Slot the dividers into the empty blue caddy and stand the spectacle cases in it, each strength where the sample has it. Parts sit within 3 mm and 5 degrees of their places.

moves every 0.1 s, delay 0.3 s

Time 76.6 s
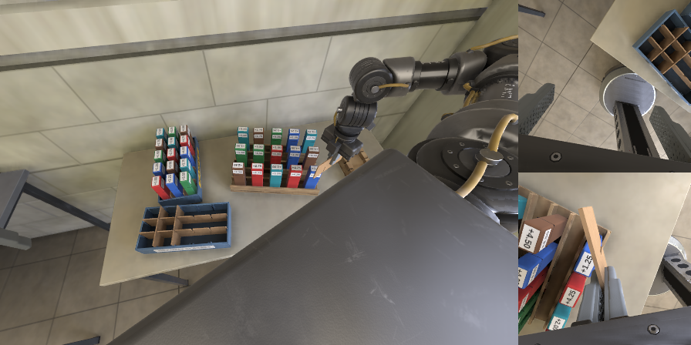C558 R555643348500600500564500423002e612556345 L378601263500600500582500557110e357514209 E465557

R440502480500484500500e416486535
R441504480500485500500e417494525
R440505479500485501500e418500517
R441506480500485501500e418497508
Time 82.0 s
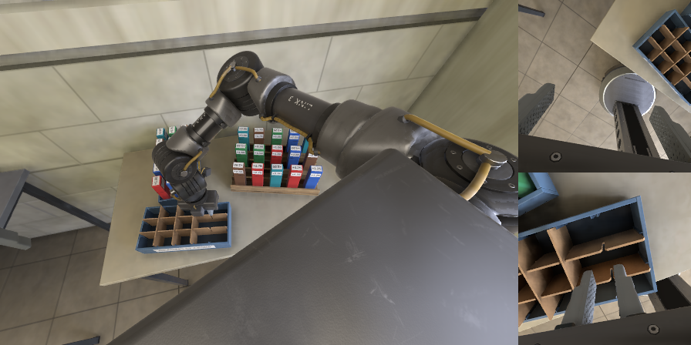C558 R460667315500600501600500497022e502567352 L378601263500600500582500557110e357514209 E465557

R563491517500516499500
R563492517500516500500
R565493517500516500500
R563493517499516499500
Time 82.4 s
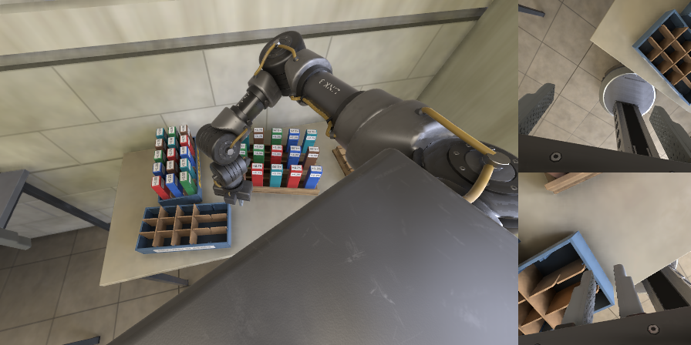C558 R487662323500600501597500474022e525563363 L378601263500600500582500557110e357514209 E465557

R563494517499516499500
R563495517500516500500e581491493
R563496517500516500500e586493484
R563497517500516500500e591499473
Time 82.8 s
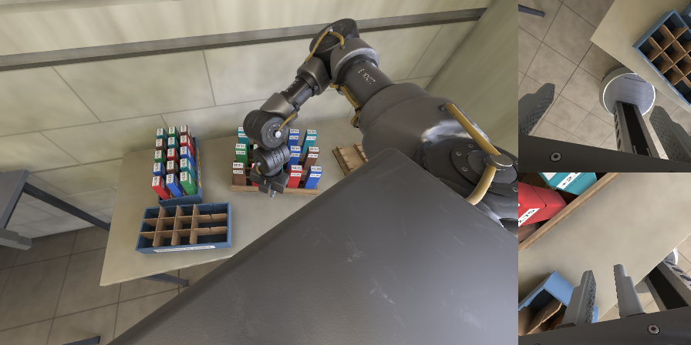C558 R514659330500600500588500452022e557561367 L378601263500600500582500557110e357514209 E465557

R564498517500516499500
R565498517500516499500
R564499517500516500500
R563500517500516500500
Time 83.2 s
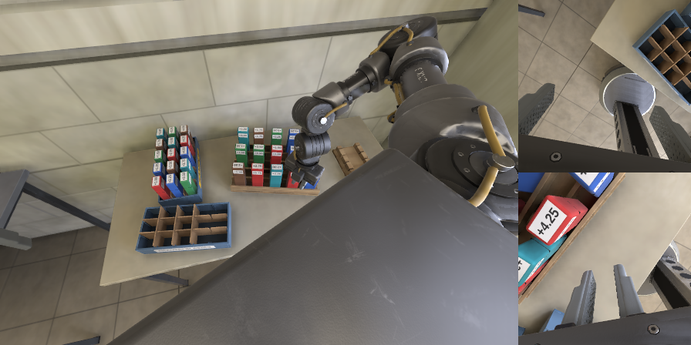C558 R544658338500600500572500431022e595559356 L378601263500600500582500557110e357514209 E465557

R563501518501516499500
R563503517501516499500
R563505517500516500500
R562506517500516500500e526499460
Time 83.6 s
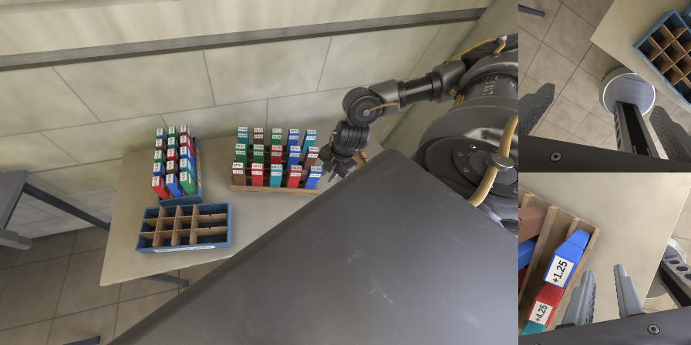C558 R571657346500600500554500416022e622556335 L378601263500600500582500557110e357514209 E465557

R562509518500515500500e518502469
R562512517500514499500e512502478
R559517516500511499500e505498491
R551523514501507500500e498494506
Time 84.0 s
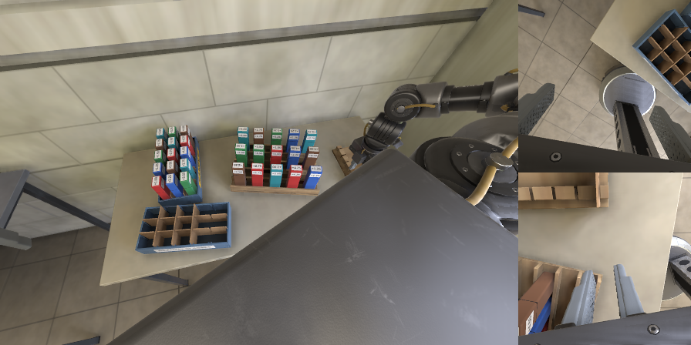C558 R595660352500600500535500406022e634556318 L378601263500600500582500557110e357514209 E465557

R540526511501504499500e492495516
R522524507e490499519
R508517503e492502514
R502508501
